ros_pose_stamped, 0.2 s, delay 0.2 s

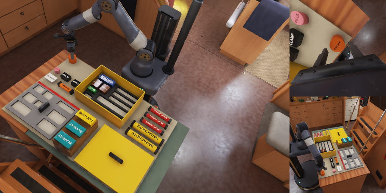R 245 -454 87, 0 0 -100, -64 -76 0, 67. Base. Camera 985 354 1191, -56 -16 -81, -52 83 19
pose: {position: {x: 0.2447, y: -0.4542, z: 0.0866}, orientation: {x: 0.939, y: -0.343, z: -0.002, w: 0.000}}
gripper: {position: 0.0673}
base: {forward: 0.0000, left: 0.0000, turn_left: 0.000}

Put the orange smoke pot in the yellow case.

pose: {position: {x: 0.2461, y: -0.4537, z: 0.0567}, orientation: {x: 0.939, y: -0.344, z: -0.002, w: 0.000}}
